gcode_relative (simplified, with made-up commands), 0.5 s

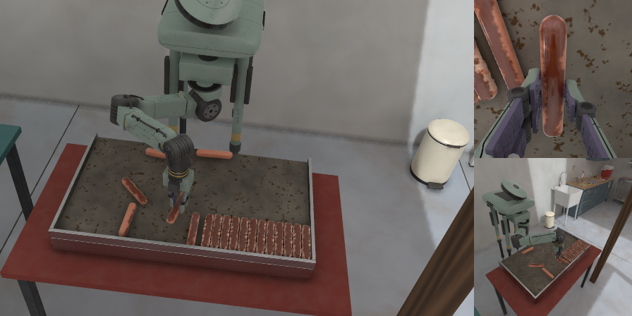R 724 -17 76, -1 0 -100, -23 -97 0, 24. Base. Camera 1789 153 1284, -74 0 -68, -8 99 9

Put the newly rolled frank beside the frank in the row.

G91 G1 X15.8 Y-2.2 Z-8.7 A0.1 B0.0 C11.2 S22.0
